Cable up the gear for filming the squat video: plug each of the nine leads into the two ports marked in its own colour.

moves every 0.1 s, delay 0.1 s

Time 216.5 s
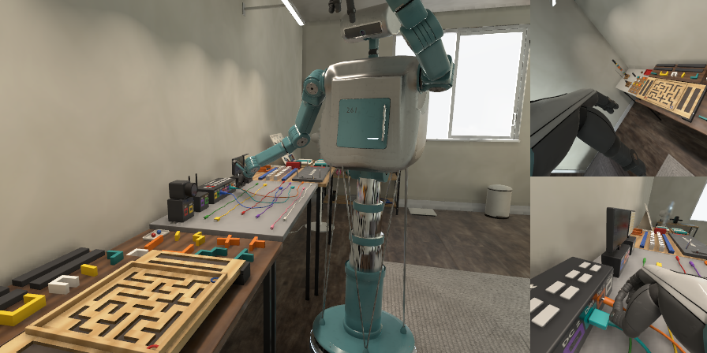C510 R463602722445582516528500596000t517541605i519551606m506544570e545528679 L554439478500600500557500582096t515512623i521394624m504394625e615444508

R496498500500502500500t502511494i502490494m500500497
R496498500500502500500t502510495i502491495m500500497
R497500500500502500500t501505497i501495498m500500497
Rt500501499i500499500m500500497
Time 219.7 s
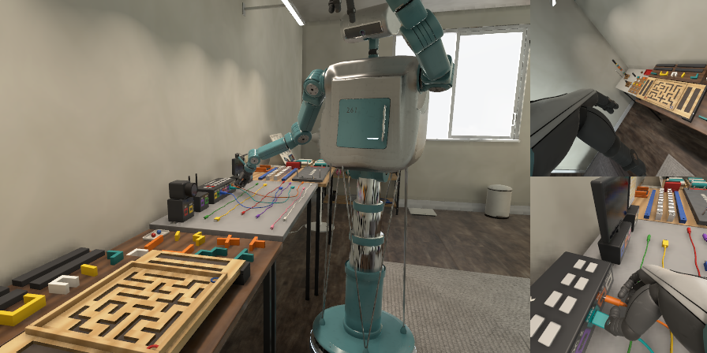C510 R464602720438578488528537589010t517529606i518564608m507543574e549524684 L554439478500600500557500582096t515512623i521394624m504394625e616444508

R500504500
R500503500
hold
hold
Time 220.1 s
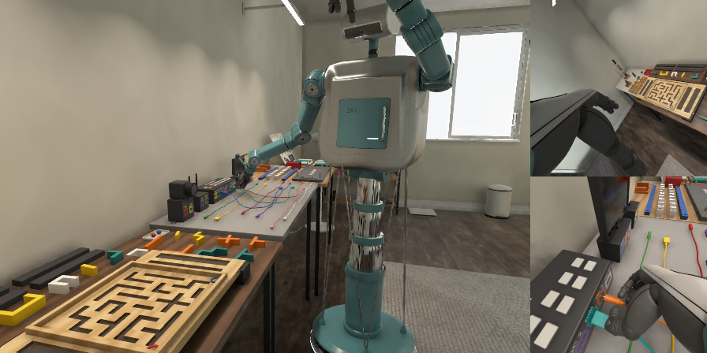C510 R464603720438577488529537588009t517530606i518564608m507543574e548525684 L554439478500600500557500582096t515512623i521394624m504394625e615444508

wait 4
Rt500501500
hold
hold
R500500500498499499500
R500501501496499499500
R500501502494498499500t500499500
R500501502494498499500
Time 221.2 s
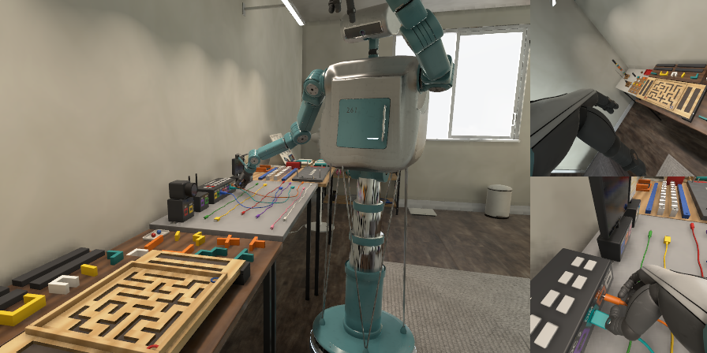C510 R464604720439577484528540587008t517530606i518564608m507543574e547523685 L554439478500600500557500582096t515512623i521394624m504394625e615444508

R500501501495499499500
R500501501495499499500
hold
hold
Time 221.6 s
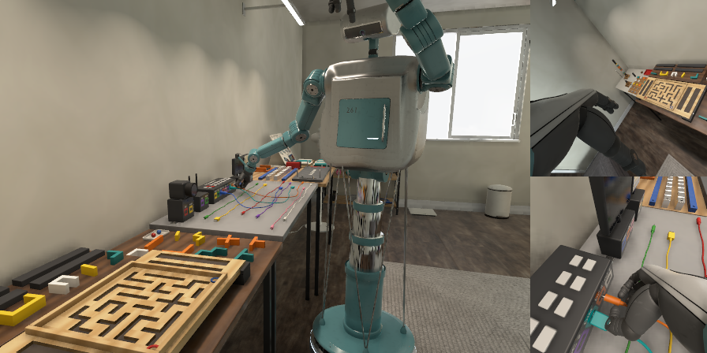C510 R464604720440577476527547584009t517530606i518564608m507543574e545522686 L554439478500600500557500582096t515512623i521394624m504394625e615444508

hold
Rt500505500i500495500
hold
Ri500495500
Ri500495500
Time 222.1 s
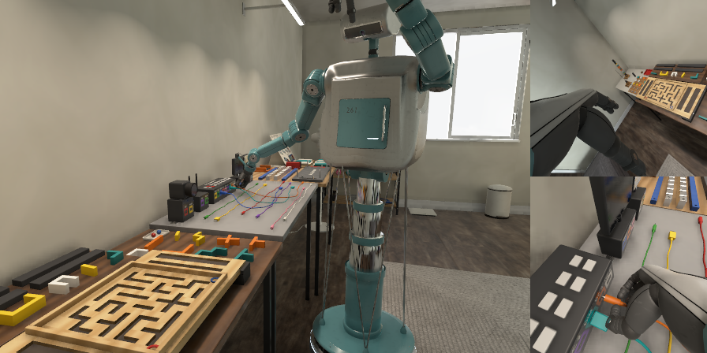C510 R464604720440577476527547584003t517534606i518560608m507543574e545522686 L554439478500600500557500582096t515512623i521394624m504394625e615444508

Rt500501500i500495500
Rt501501498i501496497
Rt502512492i503487491m500500498
Rt503522485i505480484m500500497
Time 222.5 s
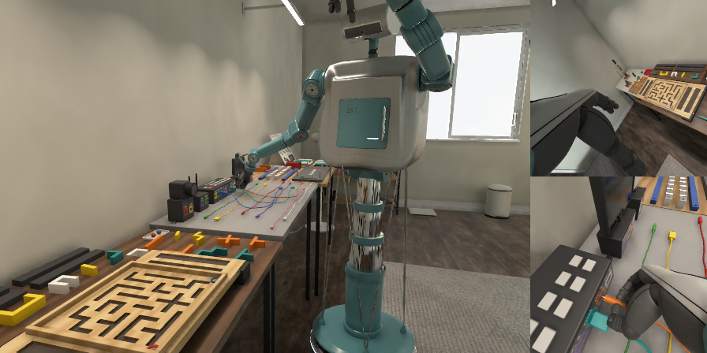C510 R464604720440577476527547584000t518535605i519556607m507543573e545522686 L554439478500600500557500582096t515512623i521394624m504394625e615444508

Rt503524484i505479484m500500497
R499498500500501501500t504526483i506477483m500500497
R498497501i506476482m500500497
R497497501501502502500m500500497
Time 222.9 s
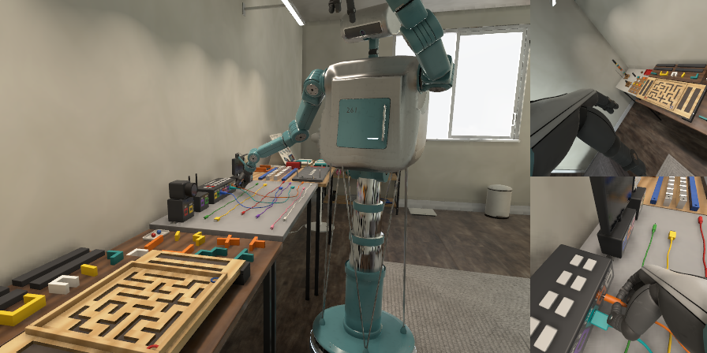C510 R464604720440576477527547584000t518536606i519556608m507543570e546522686 L554439478500600500557500582096t515512623i521394624m504394625e616444508

R495497501501503502500t503525481i506476480m500500497
R493497501500503502500
R493497501500502501500m500500497
hold
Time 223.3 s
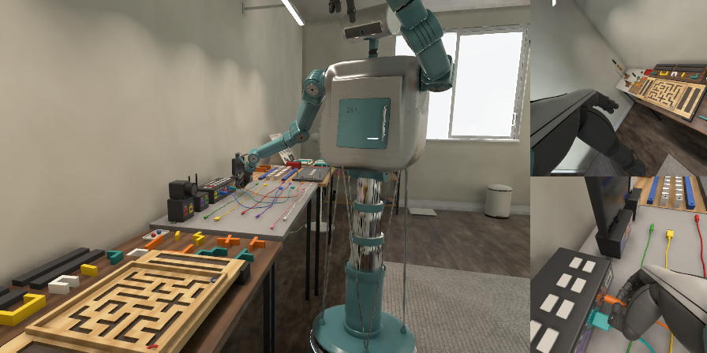C510 R463603720438575479529547583000t517536606i518556608m507543567e546523686 L554439478500600500557500582096t515512623i521394624m504394625e615444508

hold
R495498500500500501500m500501498
hold
hold
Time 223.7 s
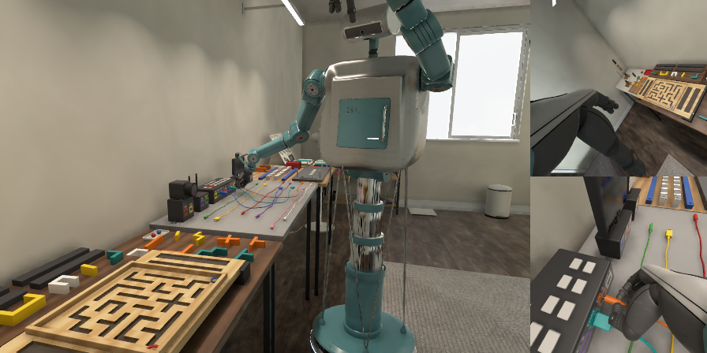C510 R463603720437575480530547583000t517536606i518556609m507544563e546523685 L554439478500600500557500582096t515512623i521394624m504394625e615444508

hold
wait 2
R494497501
R493496501
R492496501
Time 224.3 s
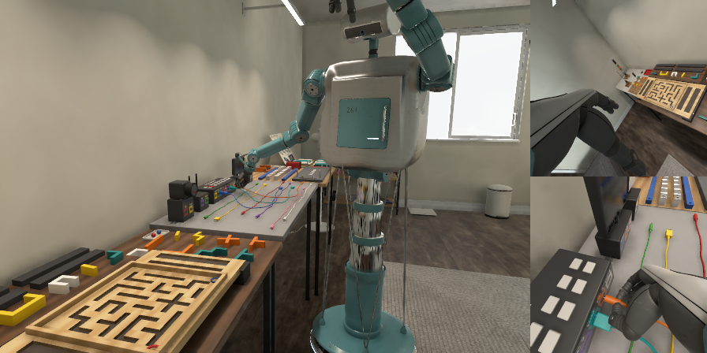C510 R463603720437575480530547583000t516536606i518556609m507544563e546523685 L554439478500600500557500582096t515512623i521394624m504394625e615444508

R491495501
R489495501500500501500
R488495501500501501500
R487496501
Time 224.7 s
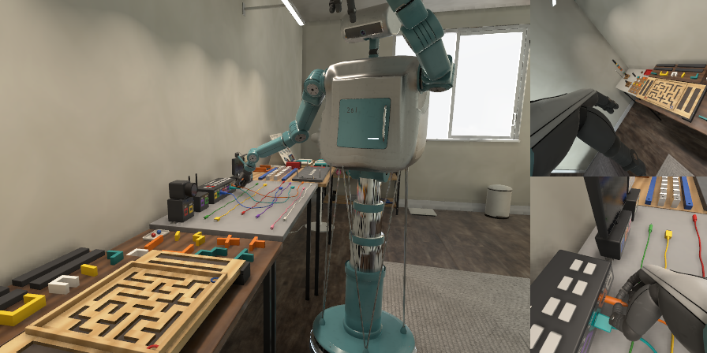C510 R463603721438576481531547583000t515537606i518557609m507544563e545523685 L554439478500600500557500582096t515512623i521394624m504394625e616444508

hold
R488496500501500502500
hold
hold
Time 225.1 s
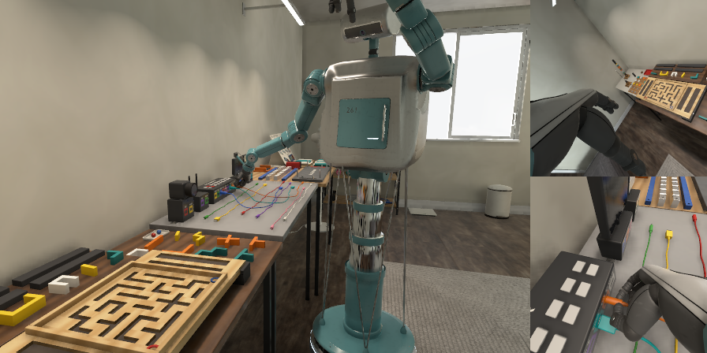C510 R461603721437576482532546583000t515537606i518557609m507544563e544523685 L554439478500600500557500582096t515512623i521394624m504394625e615444508

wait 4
R495498500t503514492i503486491
R498499500t499500500i500499500
R499500500t500499500i500501500
Rt500498500i500501500
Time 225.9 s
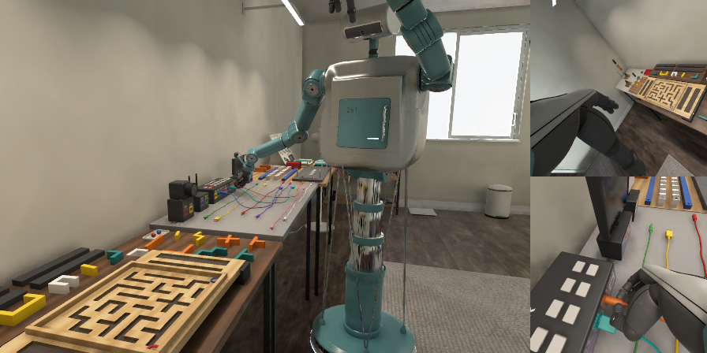C510 R461603721436575482531547583001t514535606i518558609m507544563e545523685 L554439478500600500557500582096t515512623i521394624m504394625e615444508

R499500499t501498500i500502500
R501498499t500497500i499502500
R504494499t501493501i499507499m500499504e507496507
R507489498t502496500i499507498m500500506
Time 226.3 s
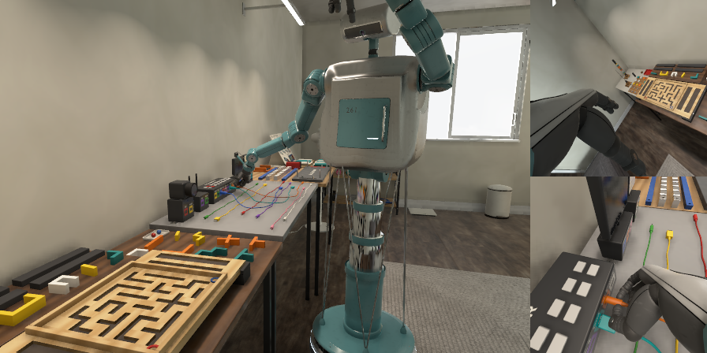C510 R462602721436575482531547583005t515533606i518560609m507544563e546522686 L553439478500600500557500582096t515512623i521394624m504394625e615444508

R511486495500499500500i499504499m500500506
R516484490500497500500i500500499m499500506
R520487481501494500500t501500500i500498500m499499505
R521491473503490500500m500500504
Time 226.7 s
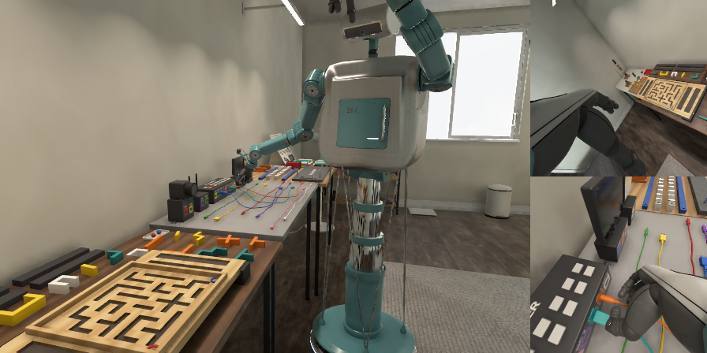C510 R468595716437575479527546585010t517529606i518565607m506543572e557521689 L554439478500600500557500582096t515512623i521394624m504394625e616444508

R521496465504486500500m500500502
R521499460504483500500e530498500
R520500457504482500500e528497499
R520500456504482501500e526498497
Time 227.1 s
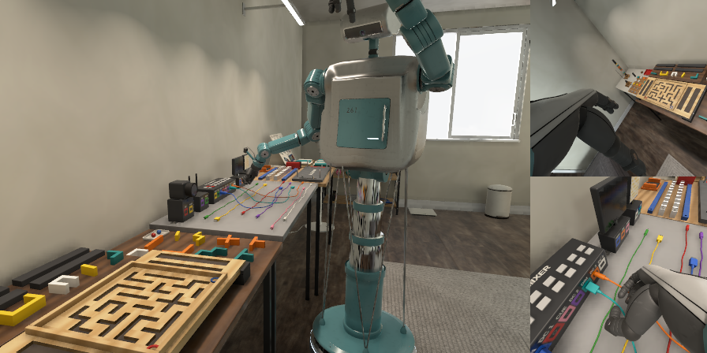C510 R476594702442577472510541591010t517529606i518564608m506543574e570520689 L554439478500600500557500582096t515512623i521394624m504394625e615444508

R520501456504482501500e524499495
R520501456504482502500e523499494
R519500456504482502500e521499493
R519500456504482502500e520499493
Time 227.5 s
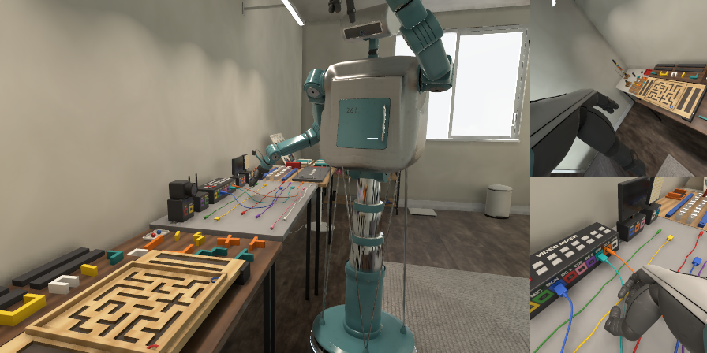C510 R486594680450578462482533592010t517529606i518564608m506543574e580520686 L554439478500600500557500582096t515512623i521394624m504394625e615444508

R519500457504482502500e519499493
R520501457504481503500e518499492
R520501456504481503500e517499492
R519500456503482503500e514498493
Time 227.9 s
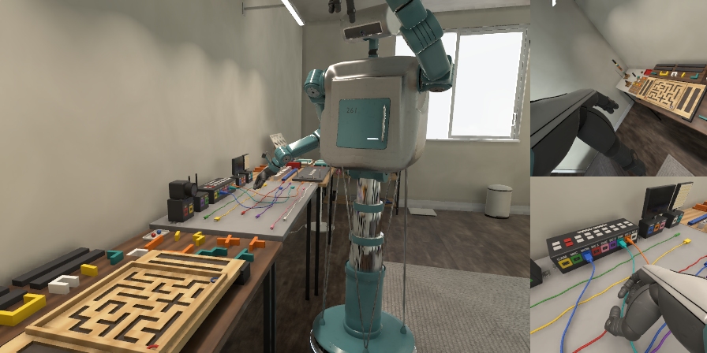C510 R494595664458579456459527587010t517529606i518564608m506543574e588520682 L554439478500600500557500582096t515512623i521394624m504394625e615444508

R519500456503482504500e508496500
R520500457503482504500e506496500
R520501457502482504500e503497501
R519500456502482504500e501498501
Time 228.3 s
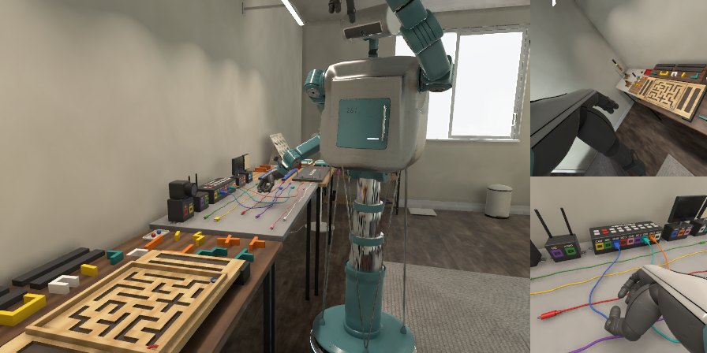C510 R503595642467579449434519572010t517529606i518564608m506543574e591519681 L554439478500600500557500582096t515512623i521394624m504394625e615444508

R519500456502481504500e501501498
R519500456502481505500e502503496
R519500456501482505500e494503501
R519500456501482504500e483503507
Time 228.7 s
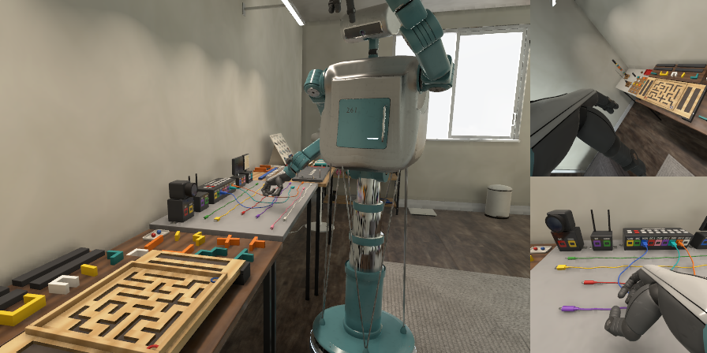C510 R511595626475579444417513555010t517529606i518564608m506543574e591520681 L554439478500600500557500582096t515512623i521394624m504394625e615444508

R519501457501481504500e475504510
R519502458500482505500e469507509
R518505458500482505500e464510506
R517508460500483504500e468512499
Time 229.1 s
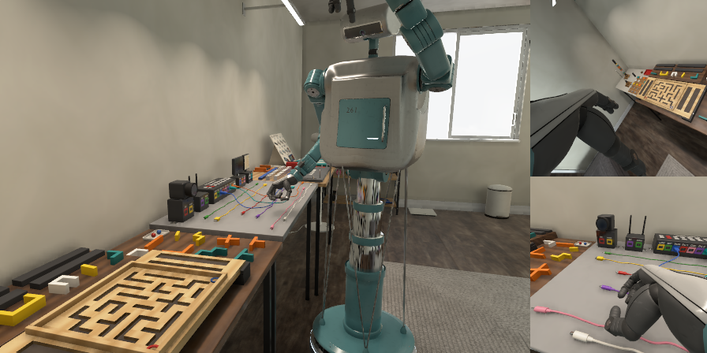C510 R519595607485578440405506531010t517529606i518564608m506543574e579523684 L554439478500600500557500582096t515512623i521394624m504394625e615444508

R515510465500485503500e480513492
R513510472499488503500e490512489
R509508480499491502500e492508492
R506506488500494501500e491505495
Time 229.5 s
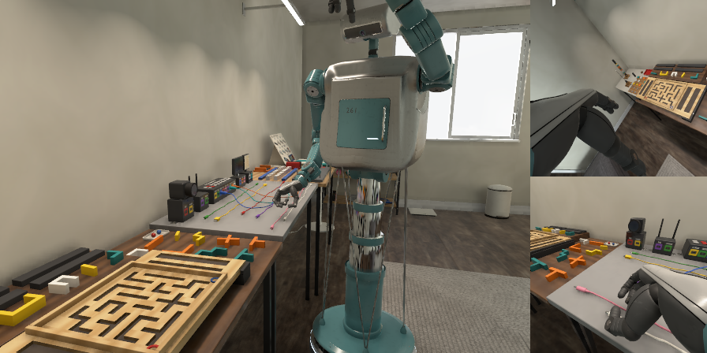C510 R525599593493578437401501511010t517529606i518564608m506543574e573528680 L554439478500600500557500582096t515512623i521394624m504394625e615444508

R502503494e493503498
R500501498e497501500
Re499500500
hold
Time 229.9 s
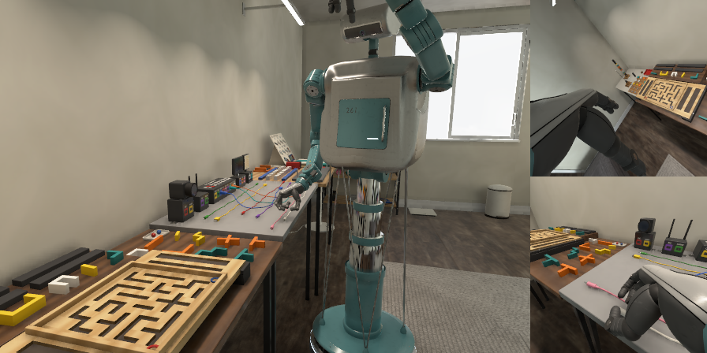C510 R526600590495578438400500508010t517529606i518564608m506543574e571529679 L554439478500600500557500582096t515512623i521394624m504394625e615444508

hold
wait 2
R501497506
R501493512
R502486522
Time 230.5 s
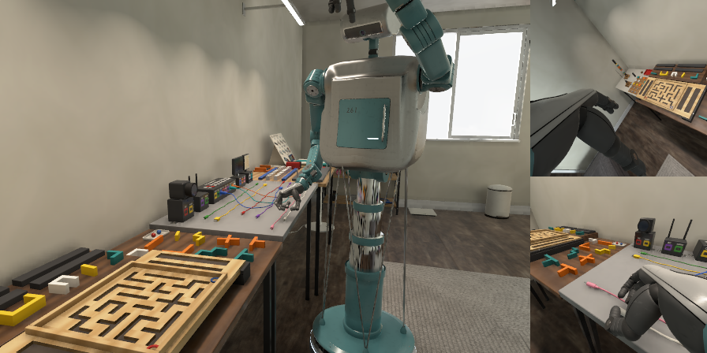C510 R527600592495578438400500508010t517529606i518564608m506543574e571527681 L554439478500600500557500582096t515512623i521394624m504394625e616444508

R502481530
R503479533e503471528
R502480532e503471526
R502485525e503477519
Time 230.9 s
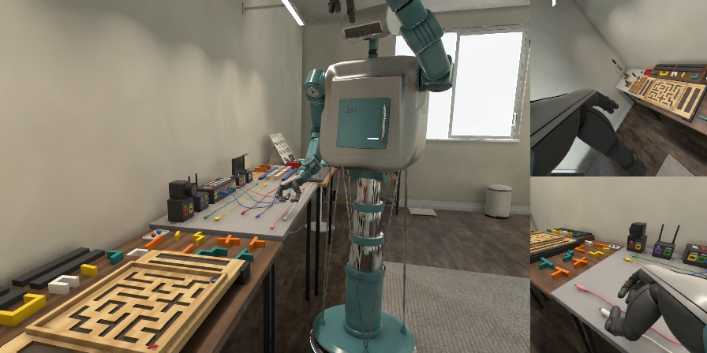C510 R528591606495578438400500508010t517529606i518564608m506543574e573515693 L554439478500600500557500582096t515512623i521394624m504394625e616444508

R501490516
R500495507
hold
hold
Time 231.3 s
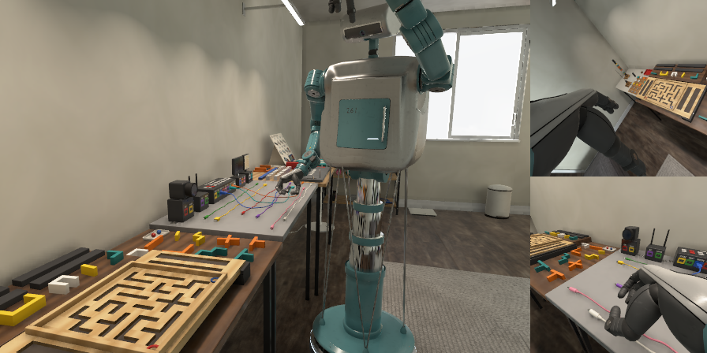C510 R528588611495578438400500508010t517529606i518564608m506543574e573511696 L554439478500600500557500582096t515512623i521394624m504394625e615444508

hold
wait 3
R500502495500501500500t500498500i500503500
R499504488
R498506477500503500500
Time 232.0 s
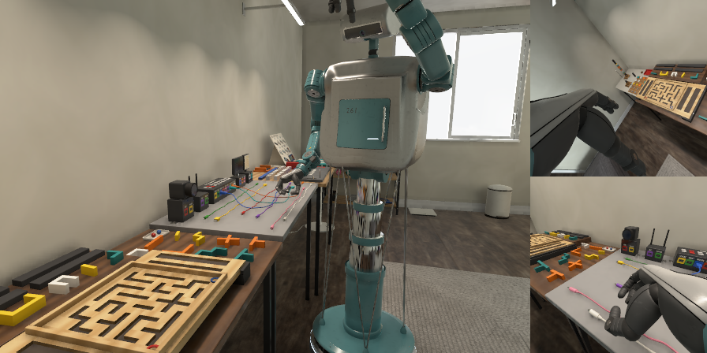C510 R528589609495578438400500509011t517528606i518566608m506543574e574514694 L554439478500600500557500582096t515512623i521394624m504394625e615444508

R497509468500504500500
R497512459500505500500e501533467
R496513453499506500500e494535462
R496513452500506500500e487534460
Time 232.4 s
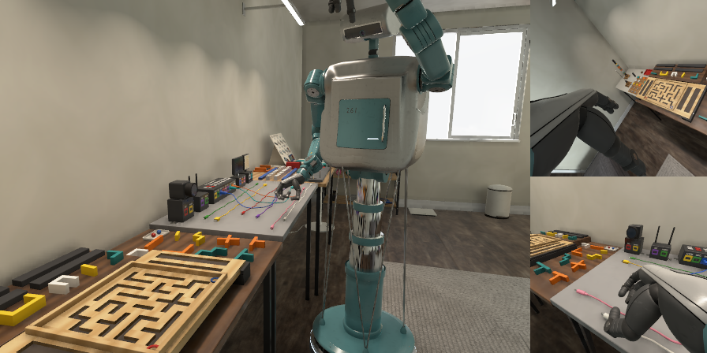C510 R526593594491578438401500515013t517527606i518567608m506543574e573527681 L554439478500600500557500582096t515512623i521394624m504394625e615444508

R496513455500506500500e480530461
R496513462500505500500e477523465
R497511470500504500500e483517471
R498508480e490511479
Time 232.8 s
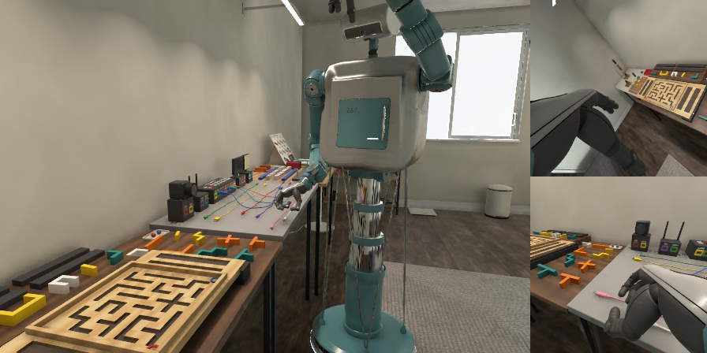C510 R524599575485577438403500524013t517527606i518567608m506543574e565537666 L553439478500600500557500582096t515512623i521394624m504394625e615444508

R499506487e494506487
R500503494e496502493
R500501499500501500500e498501498
Re499500500
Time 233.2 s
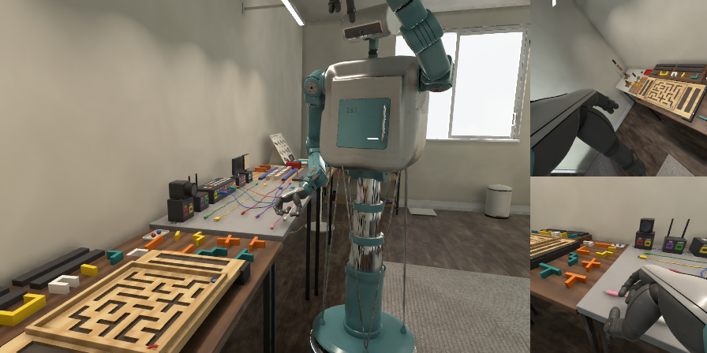C510 R524601572484577439403500524013t517527606i518567608m506543574e564539662 L554439478500600500557500582096t515512623i521394624m504394625e616444508

hold
hold
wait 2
R501500497
R503500494500502500500e498503493
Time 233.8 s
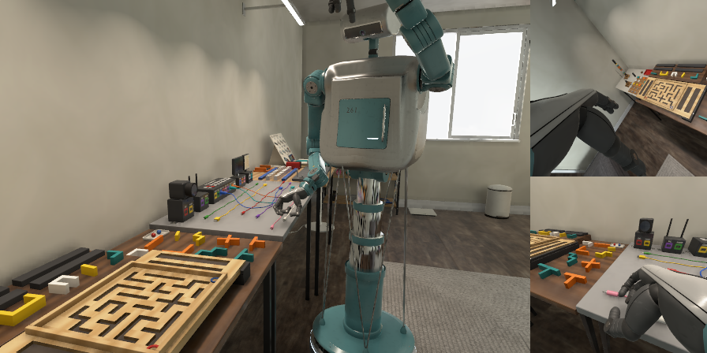C510 R524601571484577439403500525013t517527606i518567608m506543574e564539662 L554439478500600500557500582096t515512623i521394624m504394625e615444508

R506500489500504499500e496505487
R509501485501506499500e497507481
R511501480501508500500e501508473
R513500477500509500500e509508468
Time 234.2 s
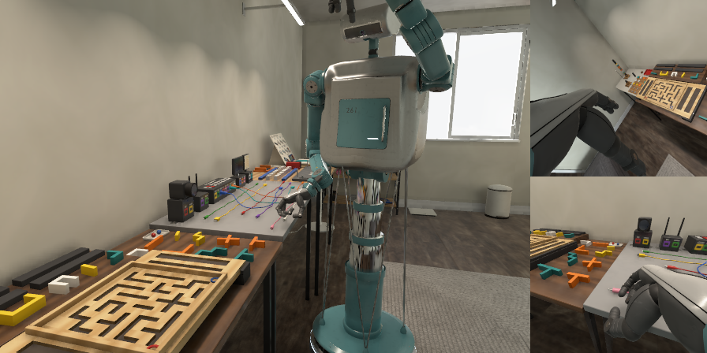C510 R527601565479578441406500533013t517527606i518567608m506543574e563542654 L554439478500600500557500582096t515512623i521394624m504394625e615444508

R512499478500508500500e513505469
R511500481500507500500e513503474
R507500487500505500500
R505500492500503499500
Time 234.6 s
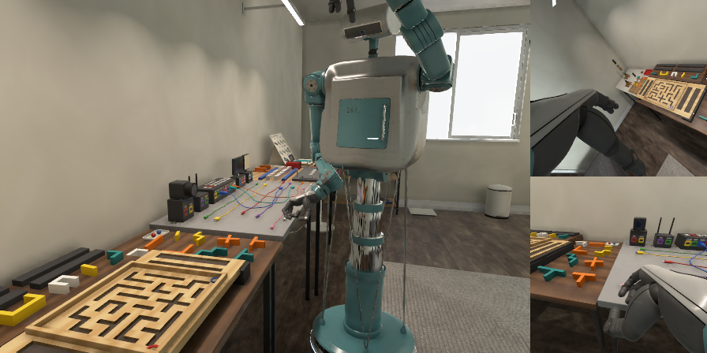C510 R532601557473578443410500543013t517527606i518567608m506543574e568543643 L554439478500600500557500582096t515512623i521394624m504394625e616444508

R502500496
hold
hold
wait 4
R499499498501498500500
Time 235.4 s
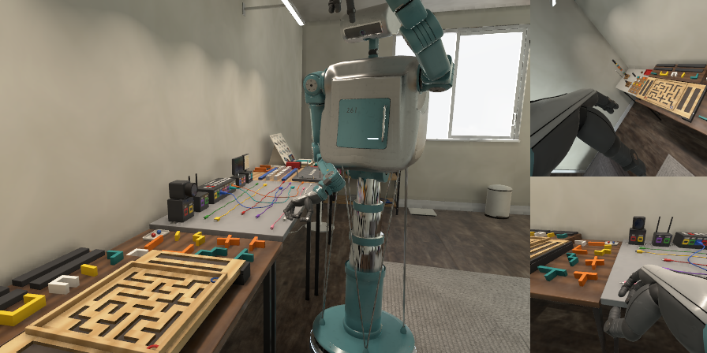C510 R532601556473578443410501544013t517527606i518567608m506543574e568543642 L554439478500600500557500582096t515512623i521394624m504394625e615444508

R497498496501496501500
R494495492500492501500
R492493488500488500500
R490492485500484500500e468501506
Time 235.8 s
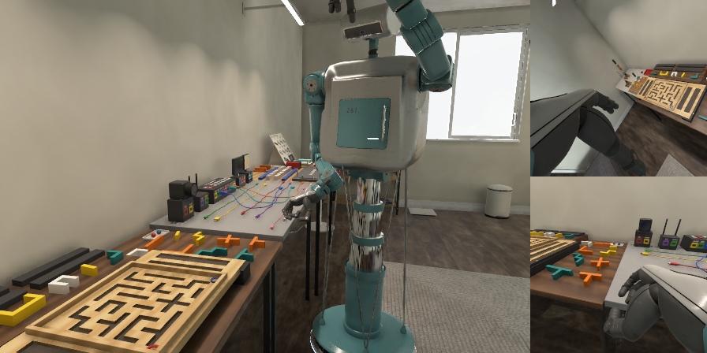C510 R530599552481578441405500531013t517527606i518567608m506543574e565544643 L554439478500600500557500582096t515512623i521394624m504394625e615444508

R488491483500482500500e459499506
R487492482500481500500e466498505
R488494482500480499500e474497503
R488497482500481500500e473496501
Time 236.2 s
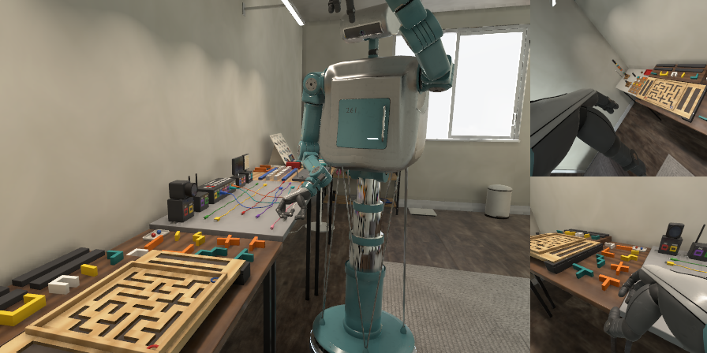C510 R525596544498578438400500503013t517527606i518567608m506543574e550543644 L554439478500600500557500582096t515512623i521394624m504394625e615444508

R488499482500481500500
R487503482500481500500
R487505481500481500500
R488507481500481500500
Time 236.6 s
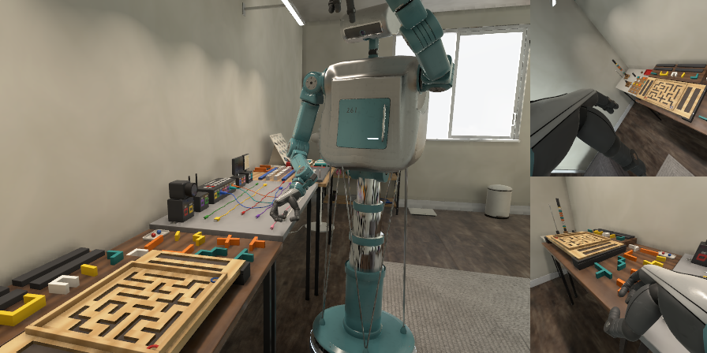C510 R521597537513578439402500479013t517527606i518567608m506543574e537540642 L553439478500600500557500582096t515512623i521394624m504394625e616444508

R488508482500481500500
R489508484500483499500
R490507487500486499500
R493505491500490500500
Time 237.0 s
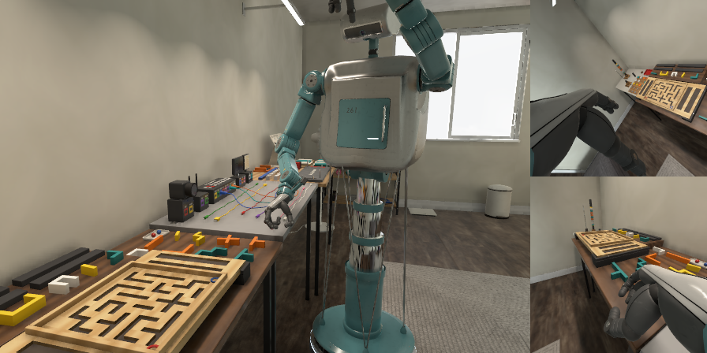C510 R517600530529578445411500454013t517527606i518567608m506543574e526536636 L553439478500600500557500582096t515512623i521394624m504394625e616444508

R495503494500493500500
hold
hold
hold
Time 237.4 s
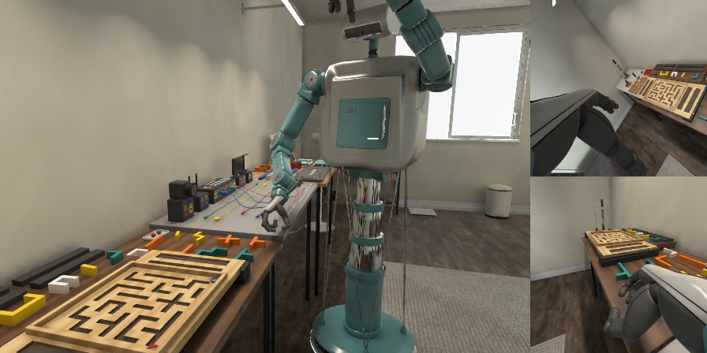C510 R516601529532578446414500450013t517527606i518567608m506543574e523535634 L554439478500600500557500582096t515512623i521394624m504394625e616444508

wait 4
R498497504
R494493510
R488487519
R485481526e479484527
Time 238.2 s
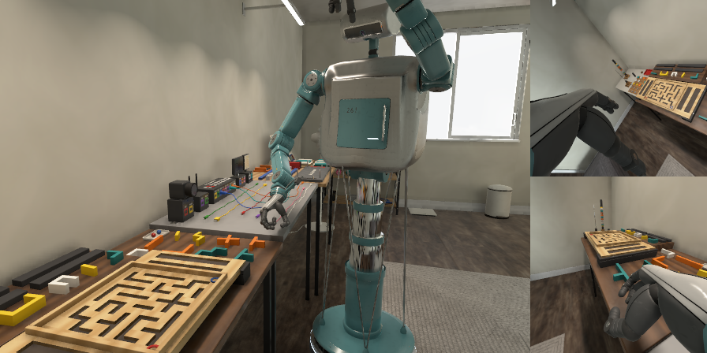C510 R514598533531578446413500450013t517527606i518567608m506543574e520533639 L554439478500600500557500582096t515512623i521394624m504394625e616444508

R484479529e477481530
R484480528
R487484521
R492490514
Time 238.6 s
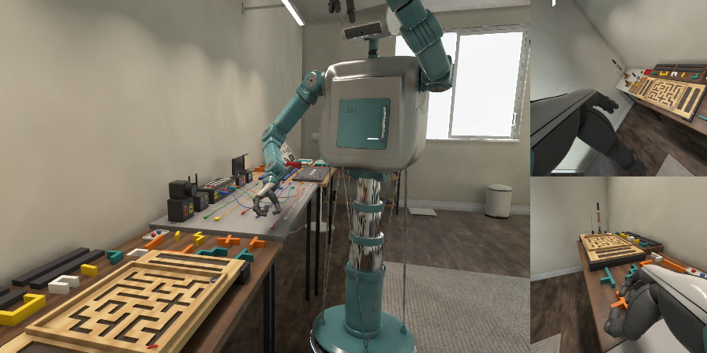C510 R507590544531578446413500450013t517527606i518567608m506543574e512525650 L554439478500600500557500582096t515512623i521394624m504394625e615444508

R496495507
hold
hold
hold
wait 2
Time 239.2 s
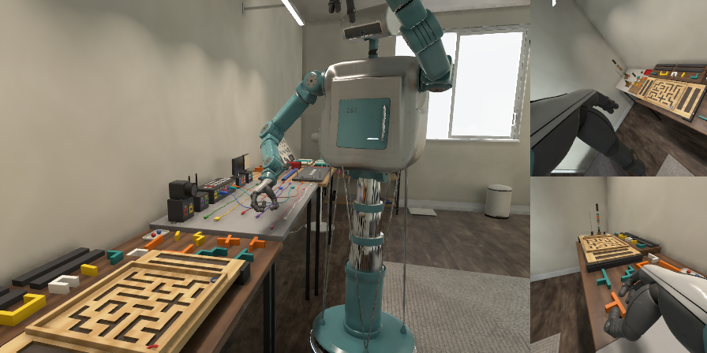C510 R506588546531578446414500450013t517527606i518567608m506543574e511524652 L554439478500600500557500582096t515512623i521394624m504394625e615444508

hold
R500493500501500501500
R500485500503500502500
R500476499505500503500
R501471499505500503500
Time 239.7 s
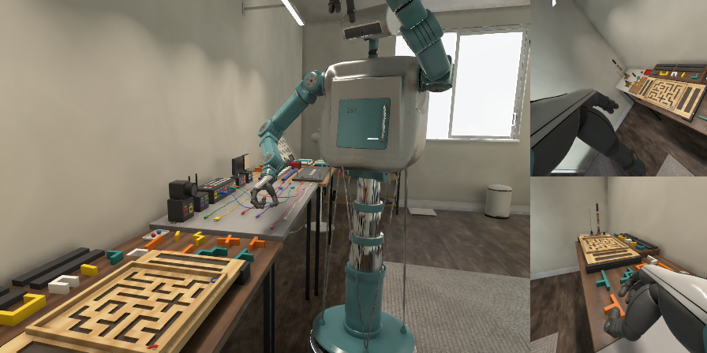C510 R506583546529581449413500450013t517527606i518567608m506543574e508521652 L554439478500600500557500582096t515512623i521394624m504394625e615444508

R500474500505500502500
R500481500504500501500
R500490500
hold
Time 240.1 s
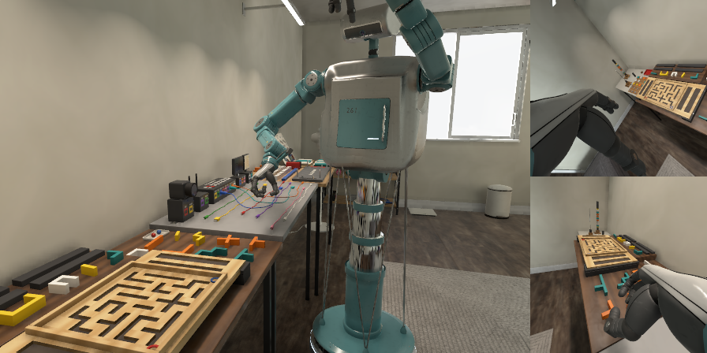C510 R506574546527584454413501450013t517527606i518567608m506543574e504517652 L554439478500600500557500582096t515512623i521394624m504394625e615444508

R500499500
hold
R500500500 B499500499
Re498497499 B493501491
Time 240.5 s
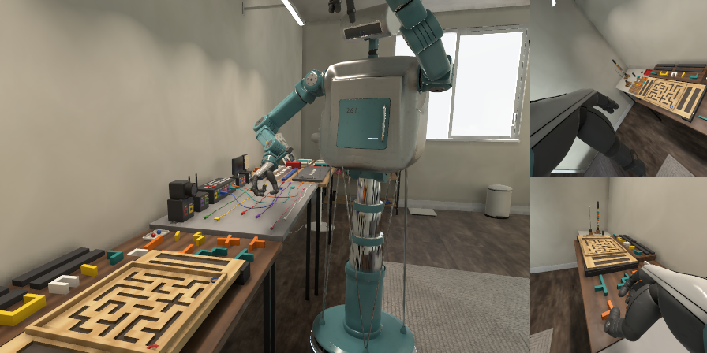C510 R506574547528584453413501450013t517527606i518567608m506543574e504517652 L553439478500600500558500582096t515512623i521394624m504394625e615444508

B482502476
B470503459
B460504446
B453505438
